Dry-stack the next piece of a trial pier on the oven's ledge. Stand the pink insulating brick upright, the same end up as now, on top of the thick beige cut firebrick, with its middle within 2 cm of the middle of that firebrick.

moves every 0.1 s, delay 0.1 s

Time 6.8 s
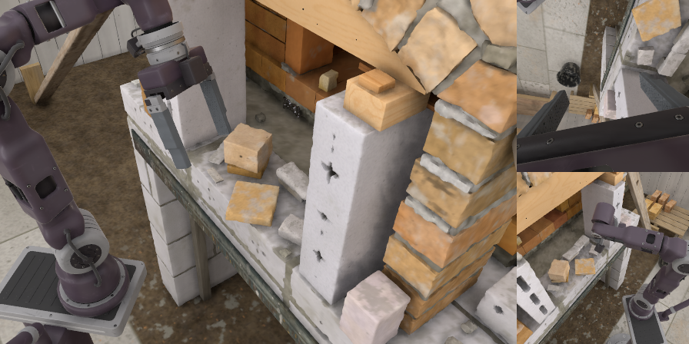C541 R477621399531591472546512588110e413571374

hold
R503502497502503500500
R507504493504507500497
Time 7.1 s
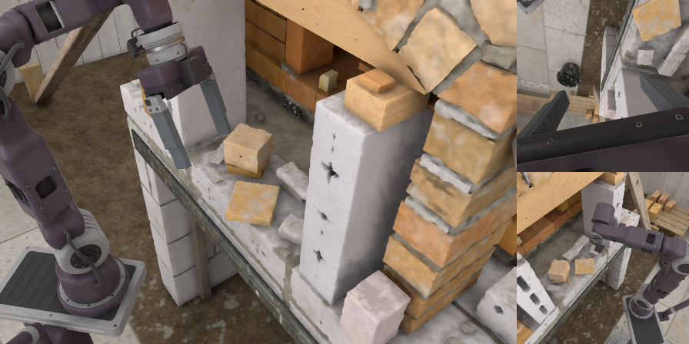C541 R478621399530591473549510587110e413571374

R513508487508513500500
R519512481511519499496
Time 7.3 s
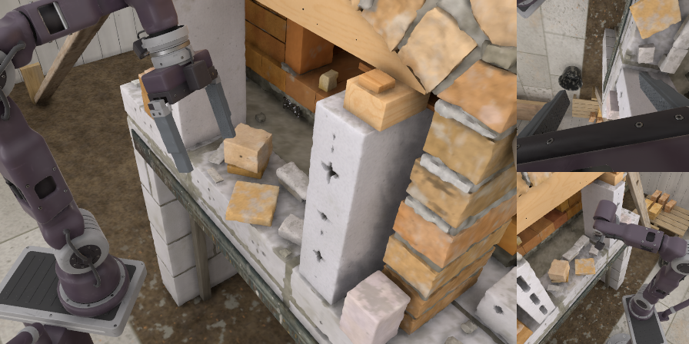C541 R482623395527593475558505581105e413571375

R524514476514524499500
R527515474515526499497
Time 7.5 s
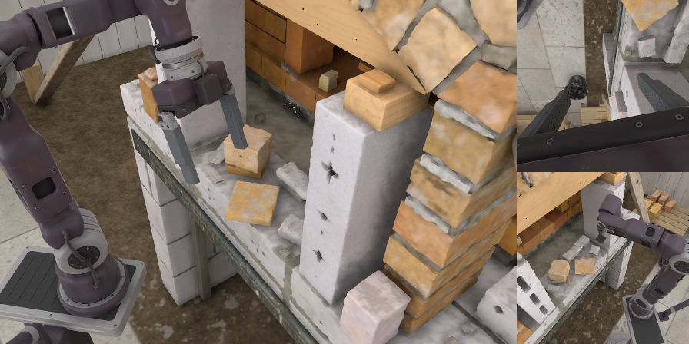C541 R485626392524595479568498573105e415571375

R528515473516527499500
R528516473516528498500
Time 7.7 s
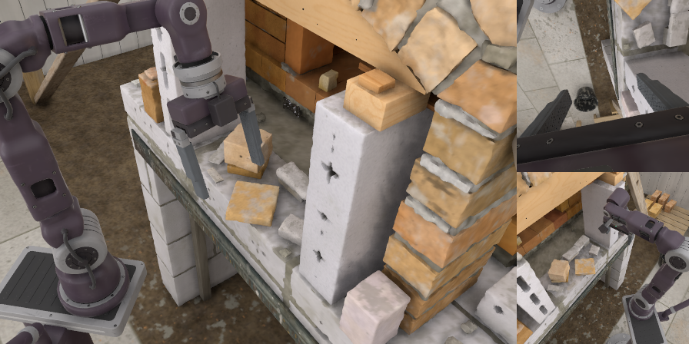C541 R491629386521597486581491558102e418571377

R529516473516528498500
R530515473516527498495
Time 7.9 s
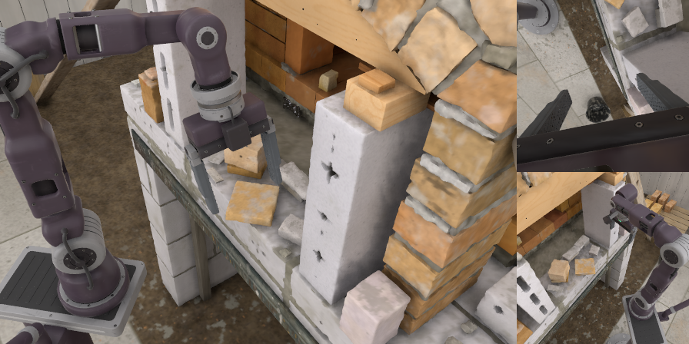C541 R497633381520598494591484539102e422571378

R530515473516528499500
R530515473515528499500
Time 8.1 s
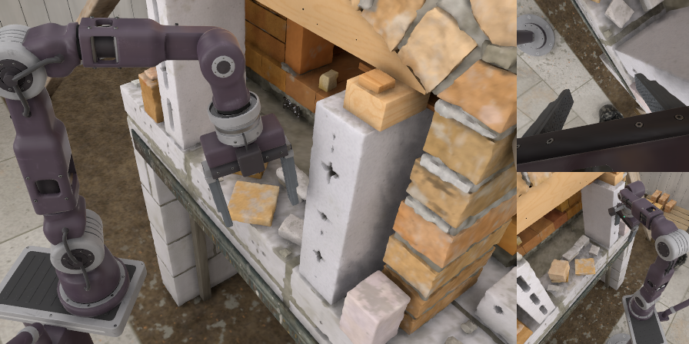C541 R504636375519598502597481518097e429571379

R530515474515527499500
R531516474516527498497
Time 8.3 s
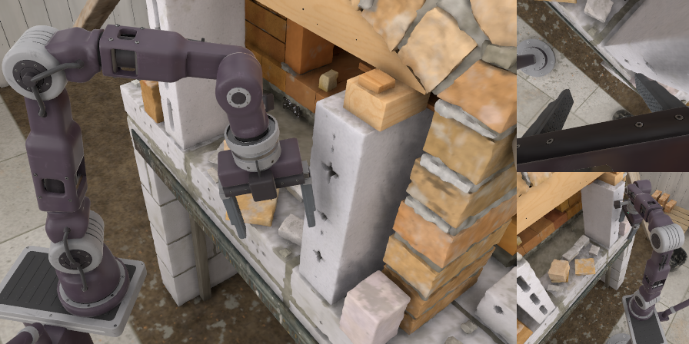C541 R510639370520598509598480496097e436572379

R533516475516528498500
R533516476515528498500
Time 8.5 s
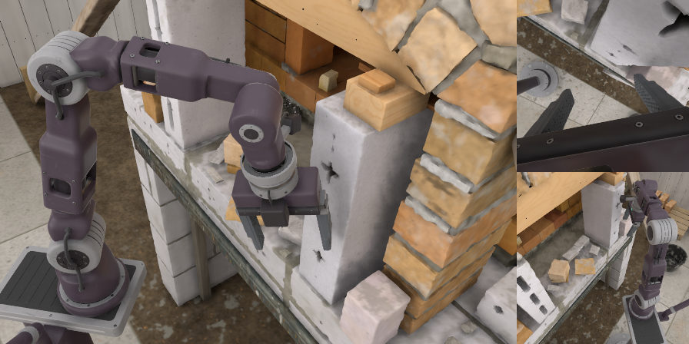C541 R517643365524596516595481474094e444573378

R533516477515527499500
R535517478516527499500
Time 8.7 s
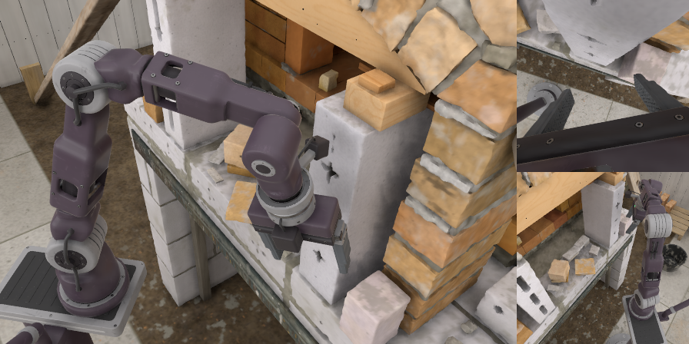C541 R524646360528594521587485454094e452576376

R534517480516527499500
R532516482514525498500
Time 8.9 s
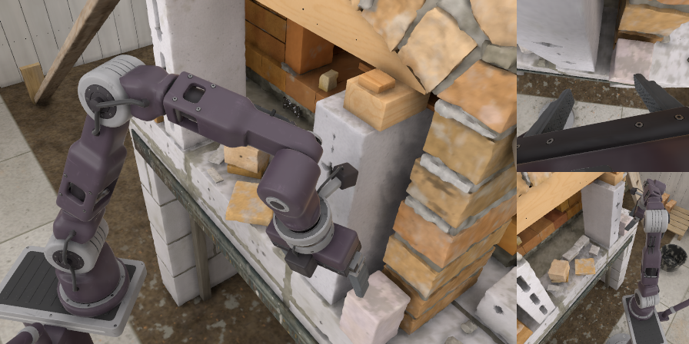C541 R532650355533590527574493433094e459579373

R527513486512520498500
R520509490509515499500
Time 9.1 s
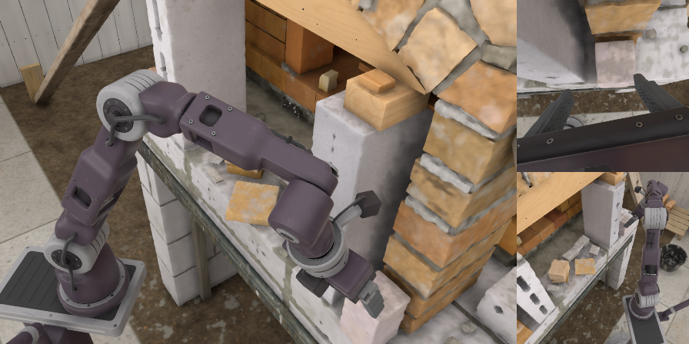C541 R538653352538588529564498423094e464582370

R512505495505509499500
hold
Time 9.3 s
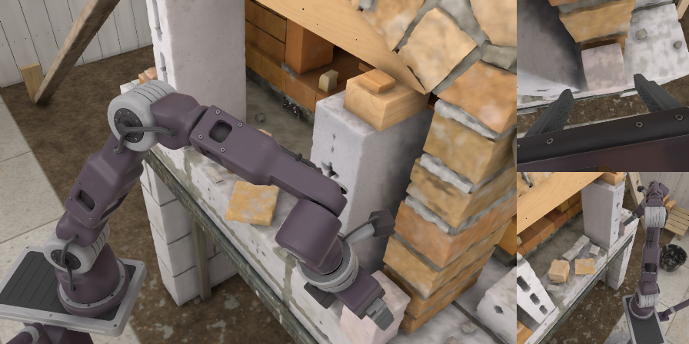C541 R540654351540587530560500420094e466583369

hold
R500500500
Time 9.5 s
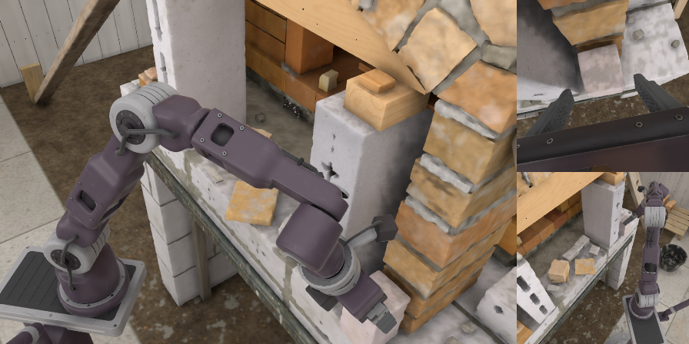C541 R540654351540587530560500420094e465583369

hold
R501502500
R504508503501500500500
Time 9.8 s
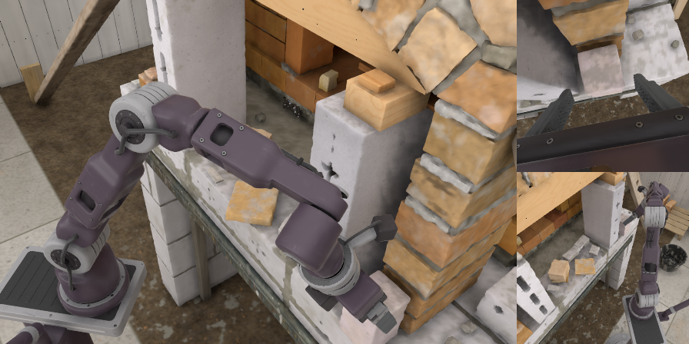C541 R540654351540587530560500420094e466583369

R507515506501500499500
R511522508501500498500
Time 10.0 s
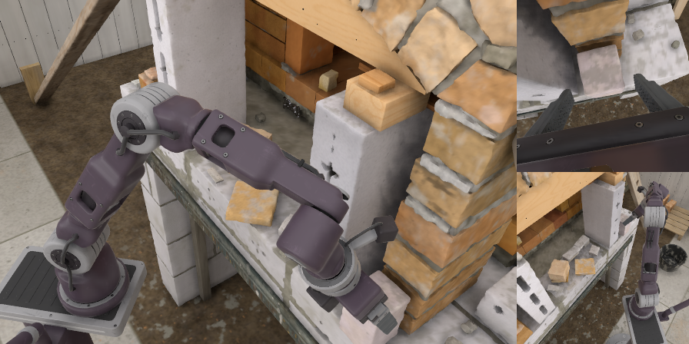C541 R541657352541586530560500420094e467584368

R513526509501500498500
R513527509501500499500
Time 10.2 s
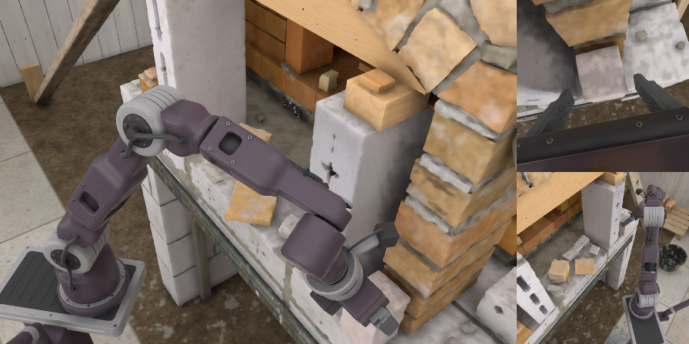C541 R543661354542586531560500420094e469586368

R512524509
R511522508
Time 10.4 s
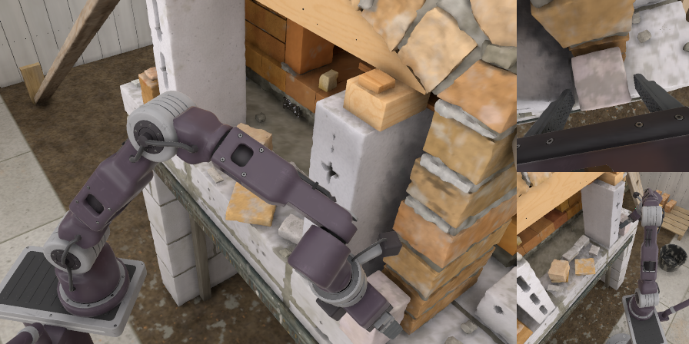C541 R546667356542585532560500420094e472588368

R510520507
R509518506
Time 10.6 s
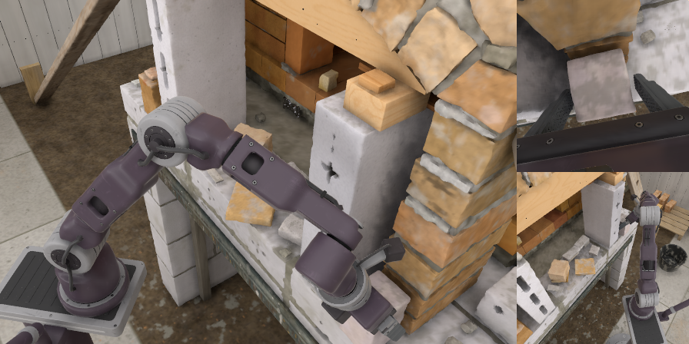C541 R549672358542585532560500420094e475590368

R507515505500500499500e509507503
R504508503
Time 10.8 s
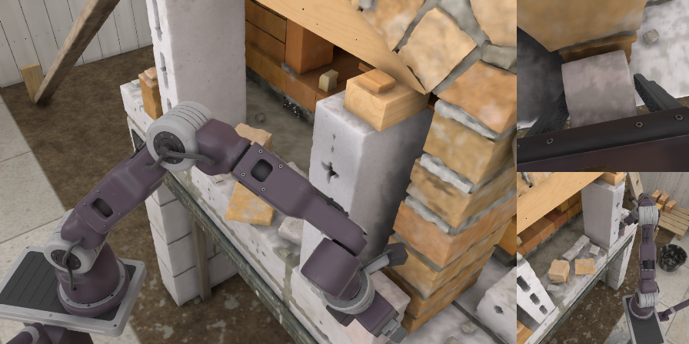C541 R550675359542585532560500420094e477591369

hold
hold
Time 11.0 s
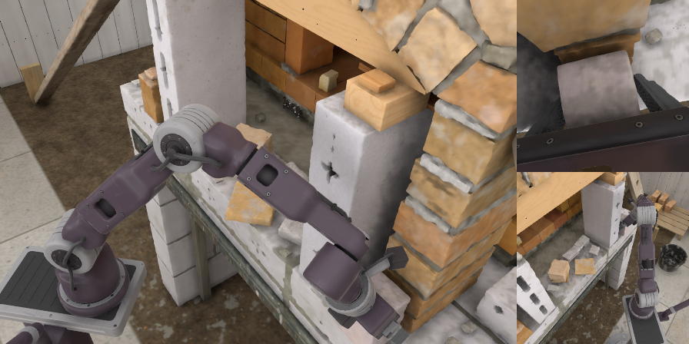C541 R551676359543585532560500420094e477592369

R500500500500500500460
R500500500500500500460
R500500500500500500460
hold
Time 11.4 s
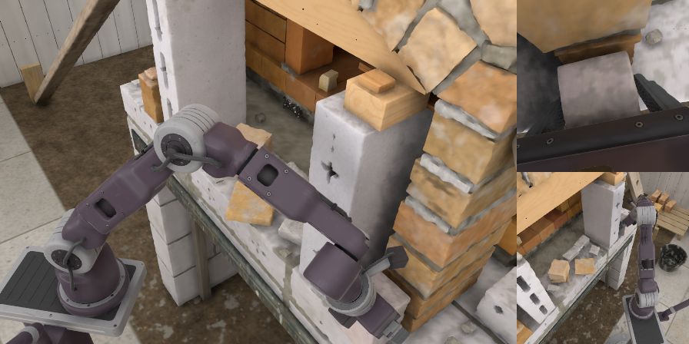C541 R551676359543585532560500420094e477592369

R500500500500500500460
R500500500500500500460
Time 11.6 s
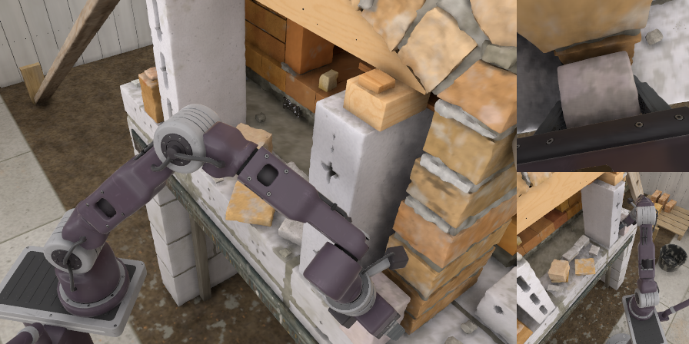C541 R551676359543585532560500420069e477592369

R500500500500500500490
R500500500500500500490
R500500500500500500490
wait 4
R498491499
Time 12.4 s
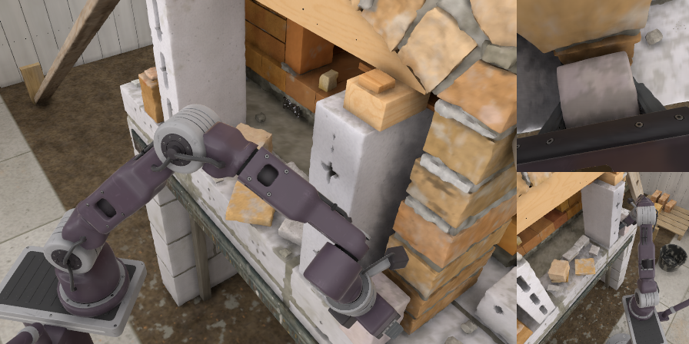C541 R551676359543585532560500420069e477592369

R495481498
R487473494
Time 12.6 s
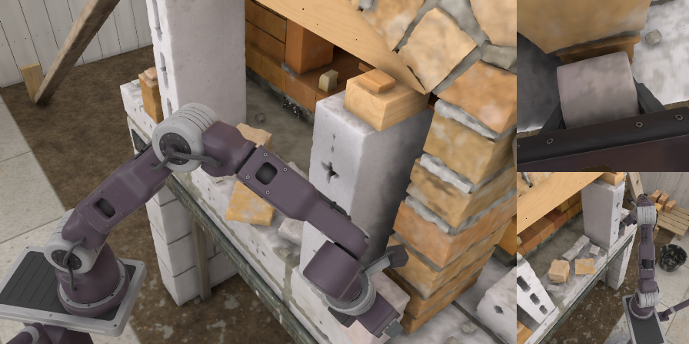C541 R549671359543585532560500420069e476590369

R477470490
R468472487
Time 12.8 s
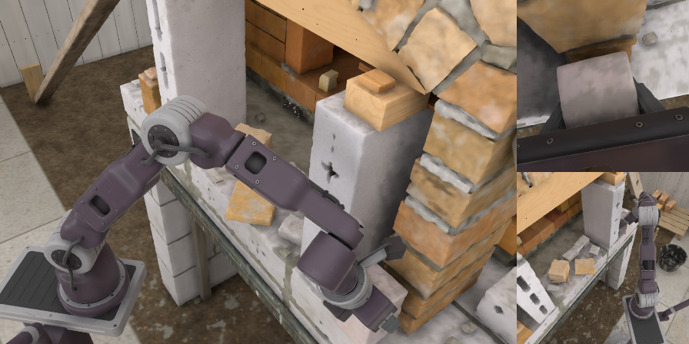C541 R545667357543585532560500420069e471587369

R463475488
R459478498499498501500
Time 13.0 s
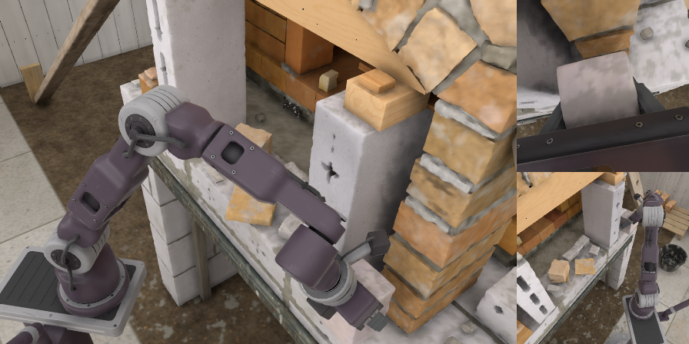C541 R538662354543585532560499420069e465583369

R457479511499496502500
R458483526499495502500
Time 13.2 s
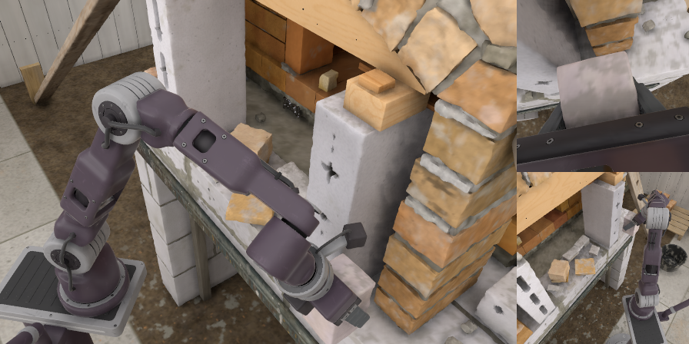C541 R529658356542585531561499421069e456578371

R462487537499494503500
R464489543499493503500
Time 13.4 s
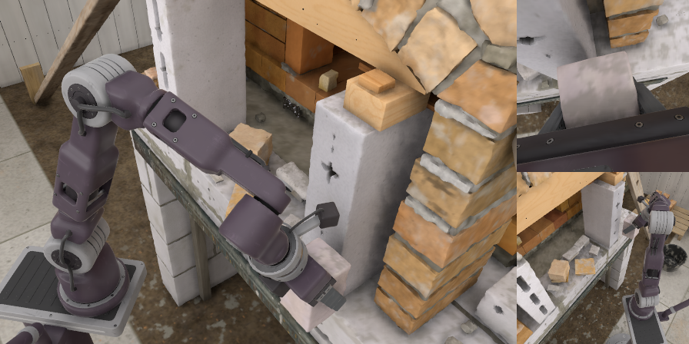C541 R519654365539586532565499424069e447575374

R465490545499493502500
R467491546499493502500
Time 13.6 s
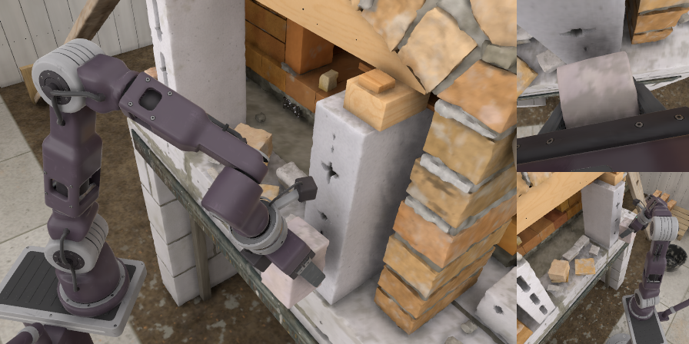C541 R511653374536587533569499427069e438572377

R468491548499492502500
R472491550500492502500
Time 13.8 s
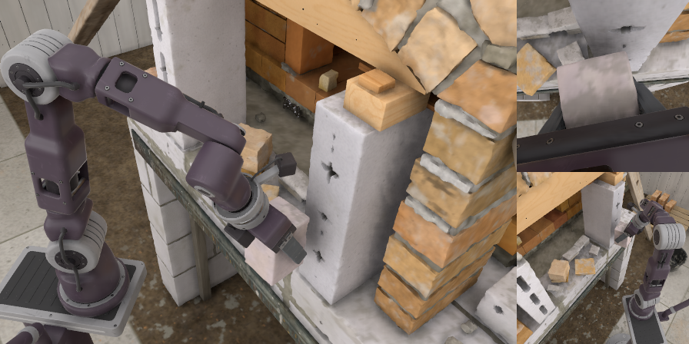C541 R507651381534588533571499430069e429571378

R476492553501493501500
R481494555501493501500
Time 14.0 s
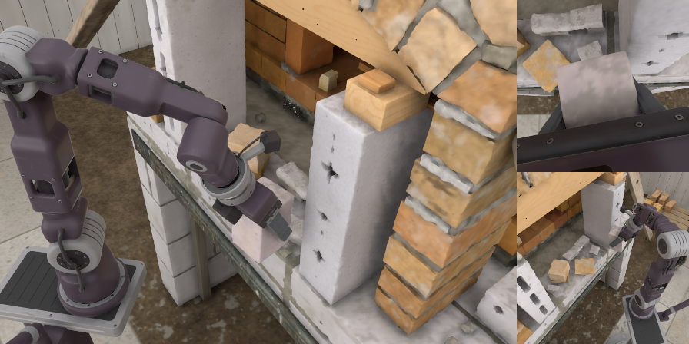C541 R500650395531588535575499434069e422571378

R486495555501492500500
R490496557502492500500
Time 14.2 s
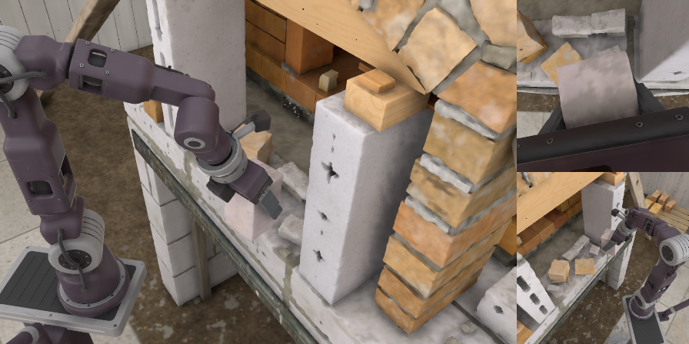C541 R498649404530588537578500438069e420571378

R494498558502493499500
R497499559502493499500
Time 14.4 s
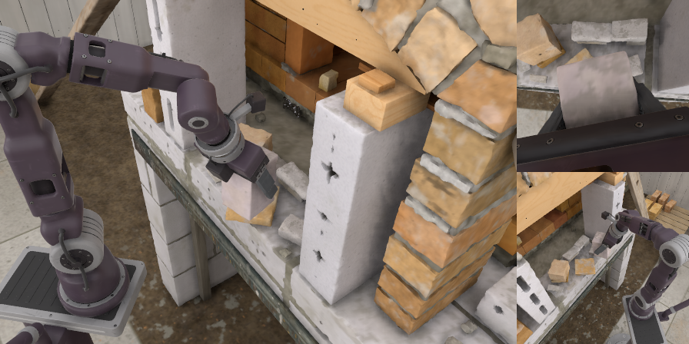C541 R497649415528588539581500441069e420571379

R497498559503493499500
R497498558503493499500
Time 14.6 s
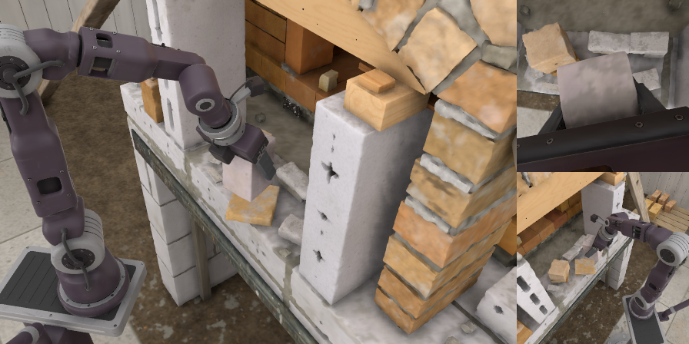C541 R496649428527587541584500445069e423571380

R497498558503493498500
R498498558503493498500
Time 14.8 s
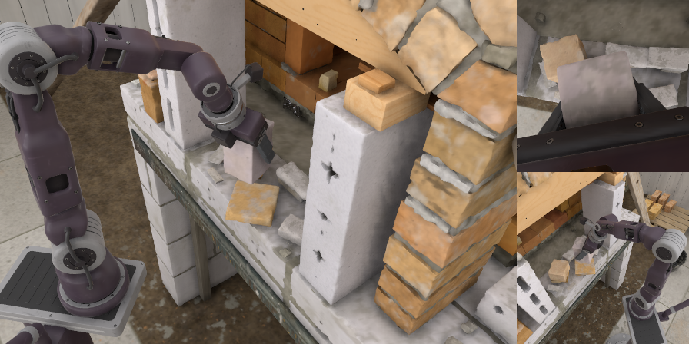C541 R496649439526586543586500449069e427571383

R497499557502494499500
R497500553502496500500
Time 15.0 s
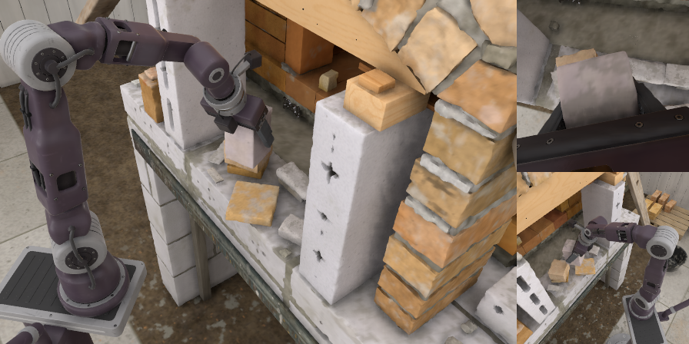C541 R495649451524586545588500453069e432571386

R498501549502497499500
R498501538
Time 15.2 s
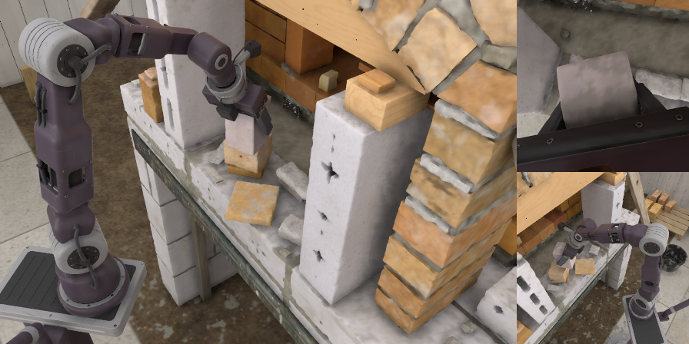C541 R495650463524585546589499455069e436572390

R499501527
R499500515
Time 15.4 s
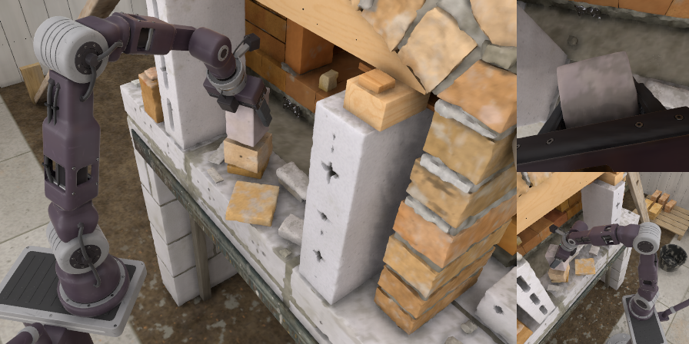C541 R494650468524585547589499455069e438573393

hold
hold
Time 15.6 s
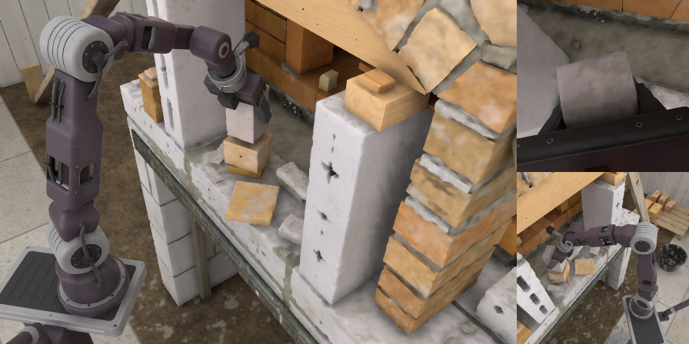C541 R494650468524585547589500455069e438573393

hold
R500500500
R500502500
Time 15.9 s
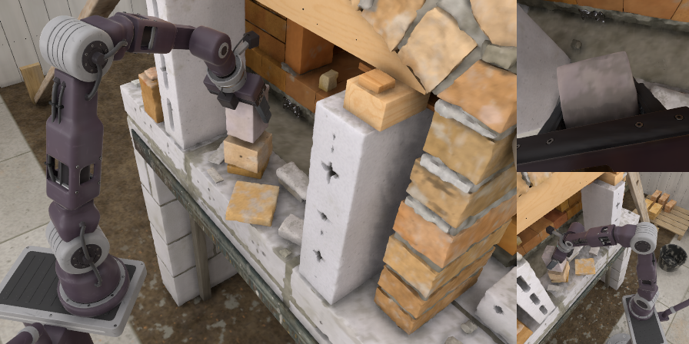C541 R494650468524585547589500455069e438573393

R500504500
R500505499
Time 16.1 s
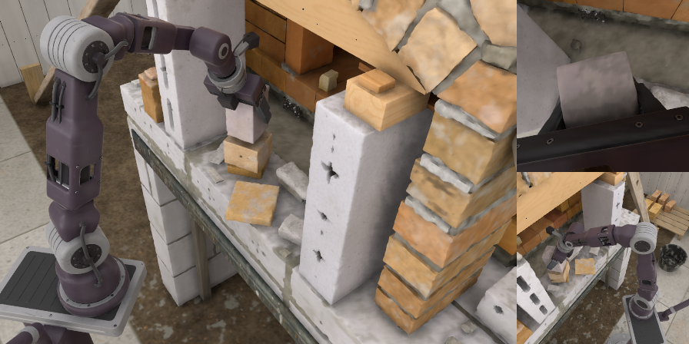C541 R494651469524585547589500455069e439574394

R500505499
R500505499
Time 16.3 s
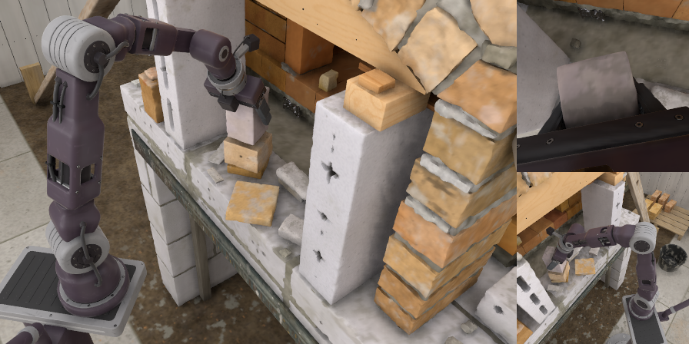C541 R494653468524585547589500455069e439574394

R500504500
R500503500
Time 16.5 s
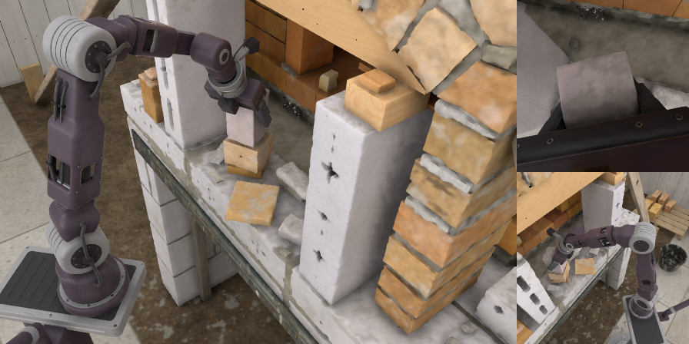C541 R494654468524585547589500455069e439574394

R500503500
R500499500
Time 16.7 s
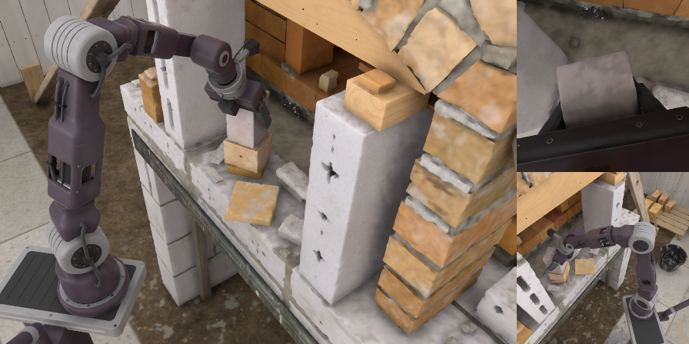C541 R494654468524585548590500455069e439574394

hold
hold
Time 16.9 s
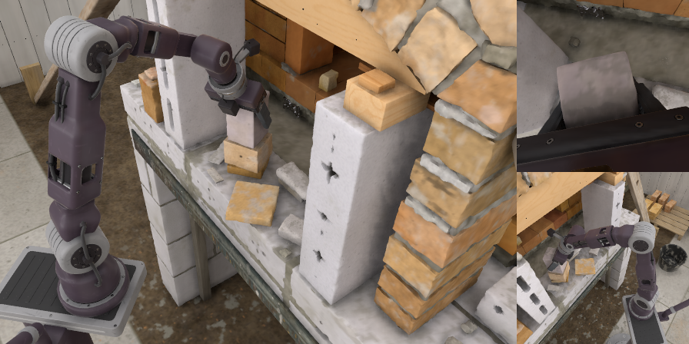C541 R494654468524585547589500455069e439574394

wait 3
R500500500500500500530
hold
hold
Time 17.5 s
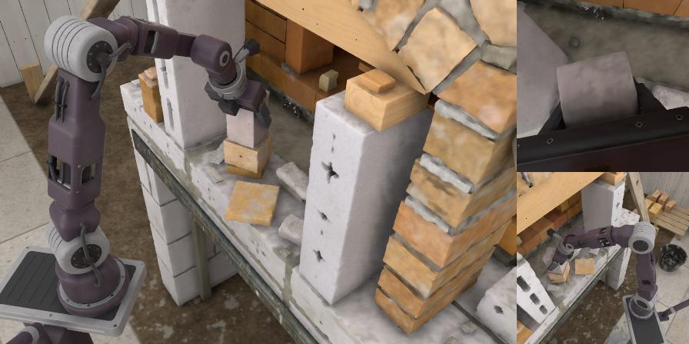C541 R494654469524585547589500455069e439574394

hold
hold
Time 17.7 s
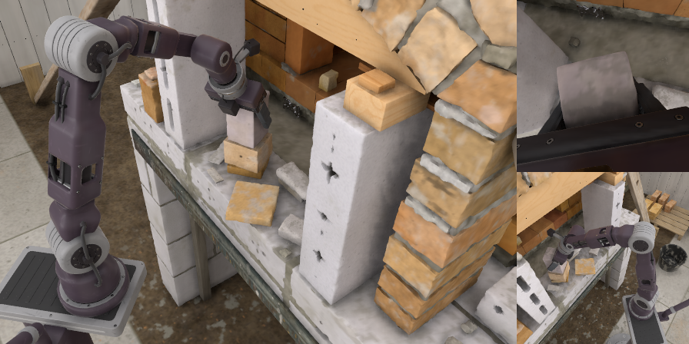C541 R494654469524585547589500455086e439574394

hold
hold
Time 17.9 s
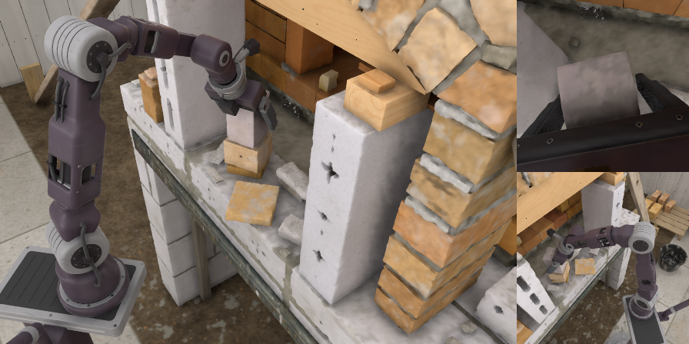C541 R494654469524585547589500455099e439574394

hold
R498500497
R495499491
R492498484499500501500
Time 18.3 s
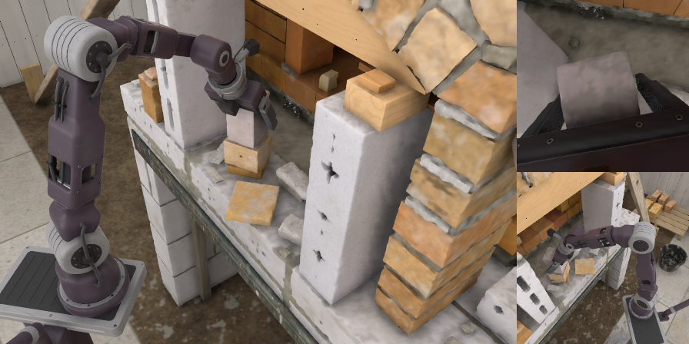C541 R494654468524585547589500455099e438573393

R487496475
R483495467498500501500
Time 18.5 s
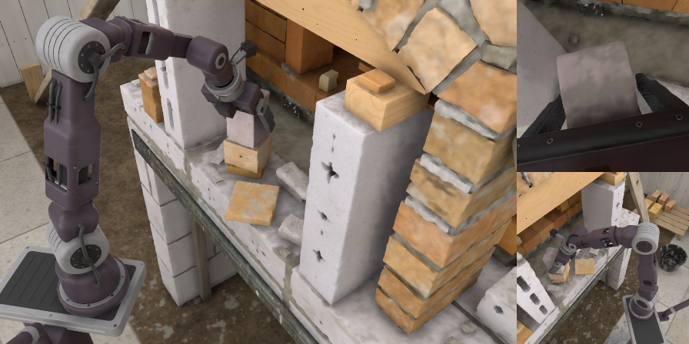C541 R492653464523585547590500455099e435572390

R480494462498500501500
R479495461498500501500
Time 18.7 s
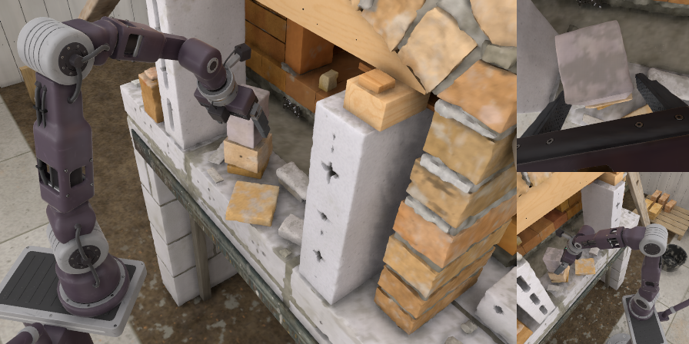C541 R488652456523586546589500455099e428571385

R481495463497500502500
R484496468
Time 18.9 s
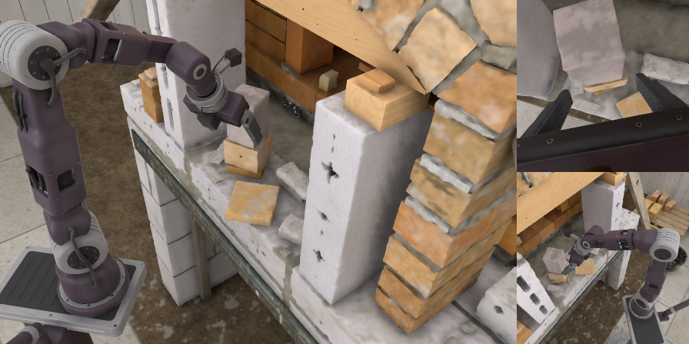C541 R484651448523586545589500455099e422571381

R488497477
R492499485
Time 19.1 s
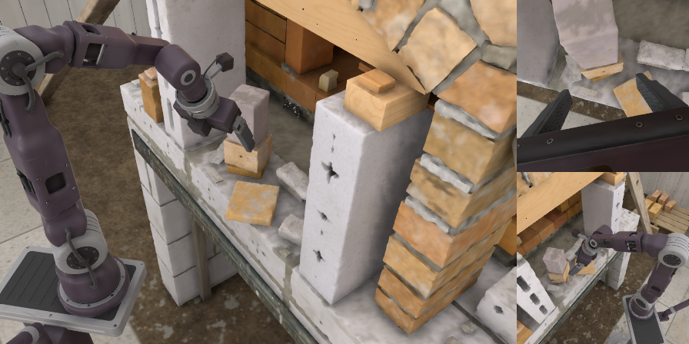C541 R481650442522587544589500455099e418571378

hold
R499500498
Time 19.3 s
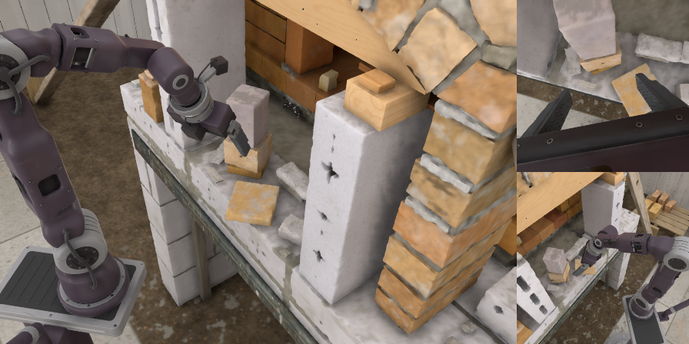C541 R479650439522587544589500455099e416571377

hold
hold
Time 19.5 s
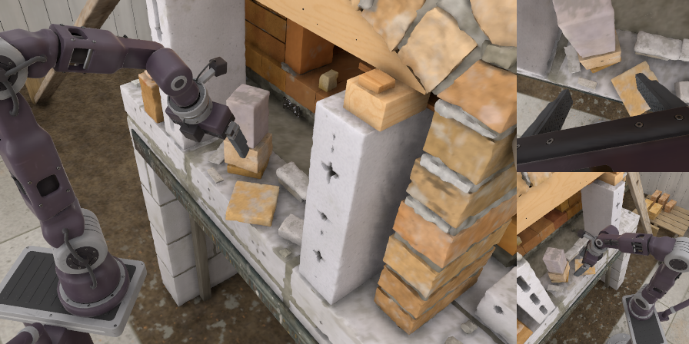C541 R479650439522587544589500455099e416571377

hold
hold
